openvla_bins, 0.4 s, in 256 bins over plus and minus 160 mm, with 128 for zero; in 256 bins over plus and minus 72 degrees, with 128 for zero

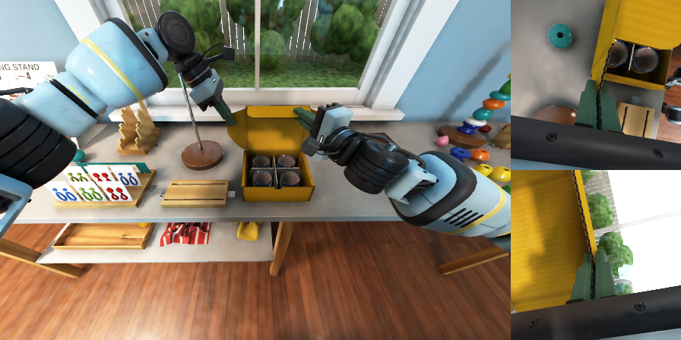R 108 -139 420, -45 -64 62, 1 -70 -72, 2. L -68 -139 478, 48 61 63, 1 72 -70, 2. Base. Head 0 46. Camera 422, 0 -70 -72

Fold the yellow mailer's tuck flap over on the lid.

128 134 136 164 128 128 0 128 128 128 128 128 128 0 128 128 128 128 128
